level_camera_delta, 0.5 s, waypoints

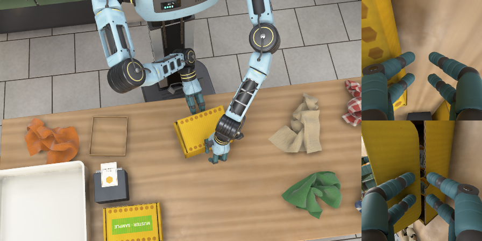R 43 1323 504, 24 67 -70, -22 74 64, 15, tips 19 -17 131, 19 15 131, -19 14 131, -19 -17 131. L 104 1340 328, -16 97 -19, 31 -13 -94, 18, tips 19 17 131, 19 -17 131, -19 -19 132, -19 17 131. Base. Camera 1411, -2 94 33, 100 2 0

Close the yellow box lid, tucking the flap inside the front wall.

R501501498500500500489t500505498i500495498m500496498r500507498 L498502505500499500520t500501500i500480503m500501500r500500500 B500500500
